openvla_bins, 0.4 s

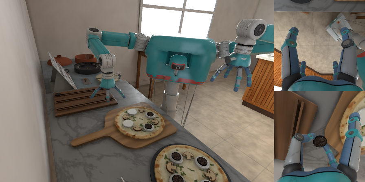R -160 39 842, -7 88 46, 13 47 -87, 33, tips 0 -23 123, 89 0 115, 0 24 123, -89 0 114. L 405 -40 652, -6 89 46, -97 -16 18, 126, tips 0 73 123, 73 0 123, 0 -73 123, -73 0 123. Base. Camera 1375, 6 -89 -46

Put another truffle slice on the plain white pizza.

178 157 79 128 128 128 36 128 128 128 128 128 128 128 128 128 128 128 128 128 128 128 128 128 128 255 128 128 128 128 128 128 128 128 128 128 128 128 128 128 128
